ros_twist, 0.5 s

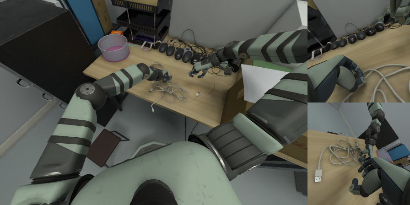R 427 -389 824, 2 4 -100, 43 90 4, 12, tips 14 22 90, 14 57 92, 5 37 62, -8 33 55. L 511 -262 751, -20 -40 -89, -86 50 -3, 0, tips 15 -33 90, 16 -40 91, 6 -37 60, -8 -34 53. Camera 115 -24 1282, 45 -16 -88, -33 -94 0

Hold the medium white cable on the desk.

right_twist: {linear: {x: 0.000, y: 0.000, z: 0.000}, angular: {x: 0.00, y: 0.00, z: 0.00}}
right_gripper: {position: 0.012}
right_thumb: {thumb_x: 0.000, thumb_y: 0.000, thumb_z: 0.000}
right_index: {index_x: 0.000, index_y: 0.000, index_z: 0.000}
right_middle: {middle_x: 0.000, middle_y: 0.000, middle_z: 0.000}
right_ring: {ring_x: 0.000, ring_y: 0.000, ring_z: 0.000}
left_twist: {linear: {x: 0.000, y: 0.004, z: 0.030}, angular: {x: 0.00, y: 0.00, z: 0.00}}
left_gripper: {position: 0.000}
left_thumb: {thumb_x: -0.002, thumb_y: 0.004, thumb_z: 0.005}
left_index: {index_x: -0.002, index_y: -0.008, index_z: 0.006}
left_middle: {middle_x: 0.000, middle_y: 0.000, middle_z: -0.011}
left_ring: {ring_x: 0.000, ring_y: 0.000, ring_z: -0.006}
